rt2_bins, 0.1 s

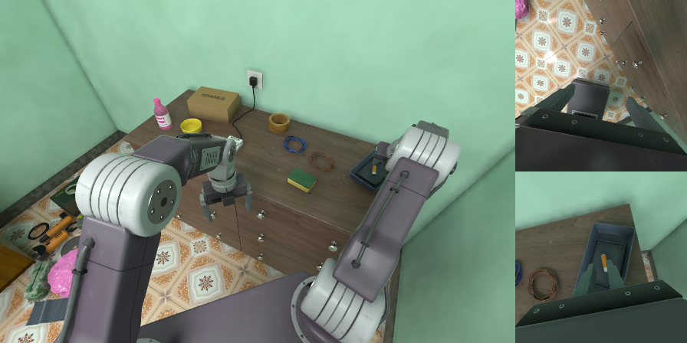R 446 -650 86, 43 -29 -85, -64 -76 -7, 24. L 403 -59 101, 0 0 -100, 0 -100 0, 110. Camera 16 -27 727, 62 -20 -76, -31 -95 0

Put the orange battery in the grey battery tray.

0 124 133 133 128 128 128 199 128 128 128 128 128 128 0
